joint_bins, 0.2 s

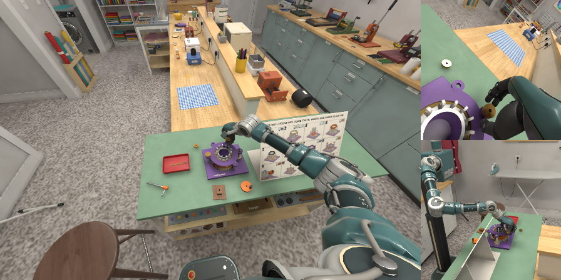R joints 44 44 -56 83 46 -48 22, 631 -200 102, 2 2 -100, 97 25 2, 31, tips 15 25 124, 24 71 125, 5 71 125, -10 42 57, -22 41 52. Torso joints 872. Base. Head -10 50. Camera 130 -18 729, 63 -11 -77, -18 -98 0

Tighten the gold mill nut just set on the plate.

128 128 128 128 128 128 128 94 128 128 128 128 128 128 128 127 128 128 127 131 128 128 130 128 128 128 128 128 128
